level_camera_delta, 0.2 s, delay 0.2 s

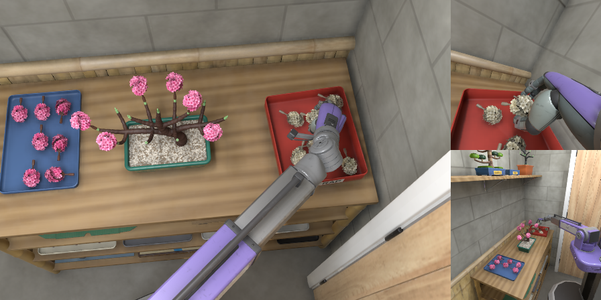R 257 1180 607, -10 91 40, 44 -32 84, 40, tips 15 17 122, 24 72 123, 6 72 123, -8 28 64, -17 31 56. Base. Camera 2053, 0 92 39, 100 0 0

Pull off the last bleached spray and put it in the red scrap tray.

R559566456505517505485t501518496i499492498m500491497r500500499l501500501 B500500500
